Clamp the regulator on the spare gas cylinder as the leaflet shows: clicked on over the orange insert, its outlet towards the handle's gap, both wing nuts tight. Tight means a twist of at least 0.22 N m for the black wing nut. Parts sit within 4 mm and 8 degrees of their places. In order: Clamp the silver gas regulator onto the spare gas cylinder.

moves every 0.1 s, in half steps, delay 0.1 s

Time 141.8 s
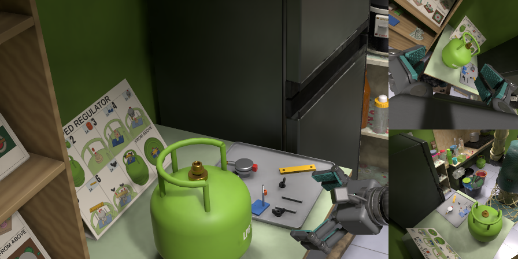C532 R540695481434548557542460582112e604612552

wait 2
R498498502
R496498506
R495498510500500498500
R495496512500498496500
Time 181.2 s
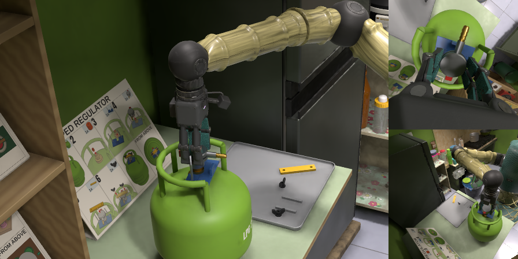C532 R487713565499600500472500404053e586670632

R500510500
R500510500
R500510498
R500510498
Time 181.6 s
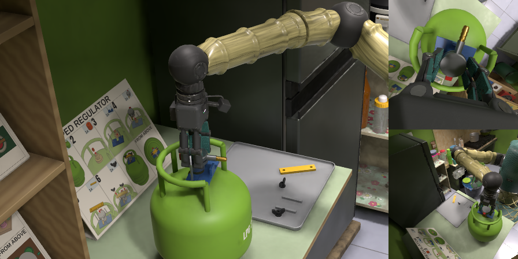C532 R487716565499600500471500404053e586671633

R500516498
R500518498
R500522498500498498500
hold
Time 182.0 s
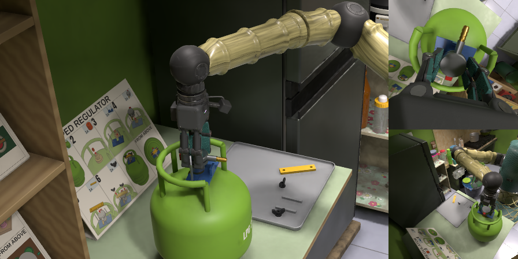C532 R487716565498600501471500404053e586671633

R498498500500500500500
hold
hold
hold
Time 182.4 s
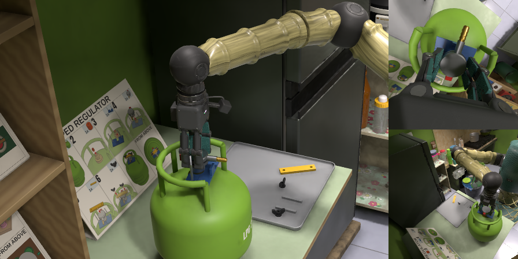C532 R487716565499600500472500404053e586671633

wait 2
R500500498500498498500
R500502498
R500498498
R500494498
R500492498
hold
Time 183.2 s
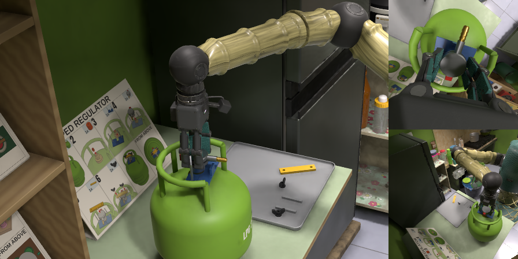C532 R487716565499600500472500404053e586671633

hold
R500496498
R500500498500498500510
hold
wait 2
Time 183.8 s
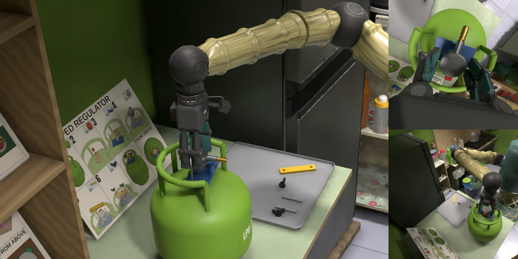C532 R487716564499600500472500404064e586671633

hold
hold
R500486500
R500470500500502500477
R502452502502502502500
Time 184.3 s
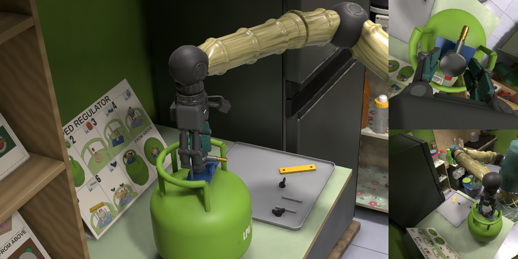C532 R487715565499600500472500404064e586671633

R509444507502506504500
R526458528505520512500
R546476555510534521500
R564484578512546531500
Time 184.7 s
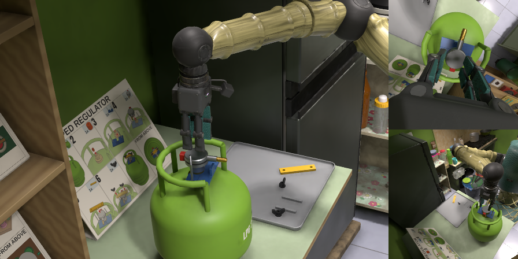C532 R489705567495600503465501406041e591665634

R574486587511554537500
R578488587509556541500
R576488589505556544500e629502565
R577490591499554544500e629520563
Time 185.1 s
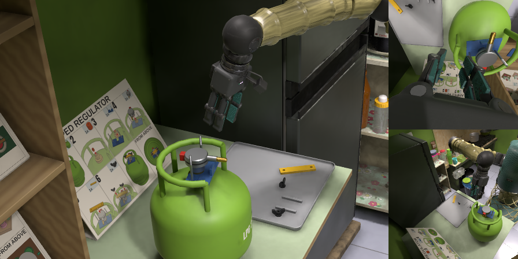C532 R507702588468593519429490431041e625661652

R577494591495552544500e628530557
R576500589487552543500e628548557
R576512587477550540500
R572528583464546533500
